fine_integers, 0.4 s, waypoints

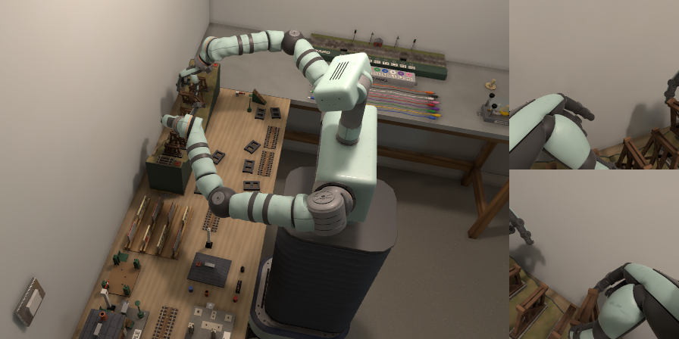R 595 -318 223, -4 31 -95, 100 0 -5, 31, tips 13 9 105, 13 69 105, 6 37 53. L 602 -170 211, 1 -70 -71, -100 -1 0, 50, tips 13 4 104, 13 -82 106, 5 -36 62. Base. Camera 189 984 1394, 6 -64 -76, -98 -17 7
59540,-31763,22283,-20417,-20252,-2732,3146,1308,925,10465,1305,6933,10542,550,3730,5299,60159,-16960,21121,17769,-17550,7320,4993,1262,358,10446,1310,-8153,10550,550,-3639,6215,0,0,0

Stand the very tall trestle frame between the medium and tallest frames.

63247,-35468,19812,-18146,-18064,-6463,1588,1445,3708,9858,1568,4079,9853,551,3732,5290,60147,-16935,21130,17752,-17541,7334,5037,1269,416,10435,1304,-8159,10547,551,-3640,6227,5,-6,0
